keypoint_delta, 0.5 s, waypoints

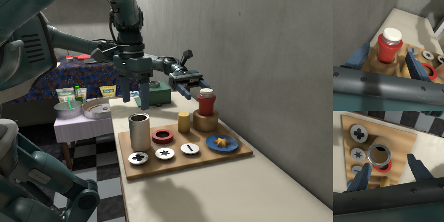R -91 212 581, 0 100 0, -68 0 73, 76. L 101 237 708, 42 26 -87, -90 0 -43, 76. Base. Camera 352, -1 39 92, 100 3 0

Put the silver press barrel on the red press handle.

R510507481500500499500500499 L500500500500500500500500500 B500500500
